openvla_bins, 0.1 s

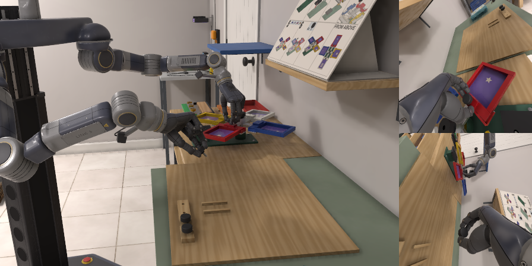R 0 43 1044, 71 70 11, 33 -47 82, 18, tips 16 29 124, 24 62 126, 7 63 125, -10 43 56, -22 42 51. L 118 -53 1495, 1 95 31, -52 -26 81, 30, tips 15 -24 124, 24 -69 125, 6 -69 125, -10 -41 59, -22 -40 53. Base. Camera 517, -2 -95 -31

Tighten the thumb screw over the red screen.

128 128 128 128 128 128 10 128 128 128 128 128 128 128 128 128 128 128 128 128 128 128 128 128 128 126 98 119 82 128 128 128 128 128 128 128 128 128 128 128 128 127 127 127 128 128 128
